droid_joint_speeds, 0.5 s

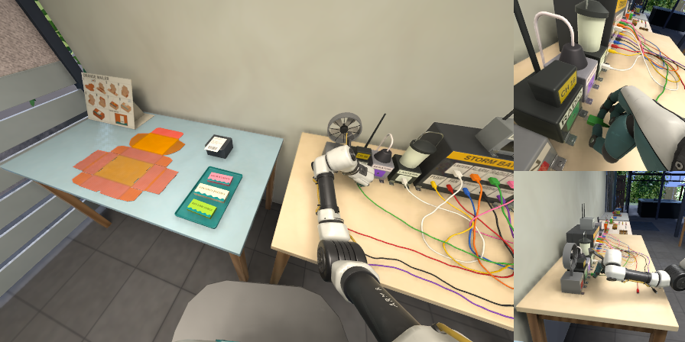R joints 37 1 69 -43 -88 108, 597 -371 33, 43 -14 -89, -25 -97 3, 3, tips 19 33 107, 19 58 109, 7 45 63, -10 43 56, -22 42 51. Torso joints 333. Base. Camera 96 3 582, 67 6 -74, 8 -100 -1

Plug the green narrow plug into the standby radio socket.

[0.06, 0.01, -0.13, 0.00, 0.05, 0.04, 1.00, 0.000, 0.000, 0.000, 0.000, 0.000, 0.000, 0.000, 0.000, 0.000, 0.000, 0.000, 0.000, 0.000, 0.000, 0.000, 0.000, 0.000, 0.000, 0.000]
